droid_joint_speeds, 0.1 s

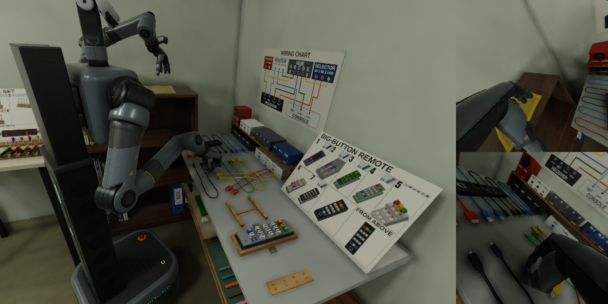R joints -31 19 -23 138 -13 -65 31, 389 -224 18, 8 1 -100, 99 -12 8, 2, tips 17 32 123, 24 58 125, 6 44 73, -13 40 65. L joints 97 92 -56 122 -92 107 -98, 428 216 410, 0 0 -100, -82 -57 0, 96, tips 17 13 122, 29 -106 123, 6 -107 125, -18 -107 121. Torso joints 626. Camera -232 -870 555, 67 59 -44, 68 -73 6

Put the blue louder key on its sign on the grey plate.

[0.01, 0.01, 0.01, 0.04, 0.02, -0.04, -0.01, 1.00, 0.000, 0.000, 0.000, 0.000, 0.000, 0.000, 0.000, 0.000, 0.000, 0.000, 0.000, 0.000, 0.00, 0.00, 0.00, 0.00, 0.00, 0.00, 0.00, 0.00, 0.000, 0.000, 0.000, 0.000, 0.000, 0.000, 0.000, 0.000, 0.000, 0.000, 0.000, 0.000, 0.000]
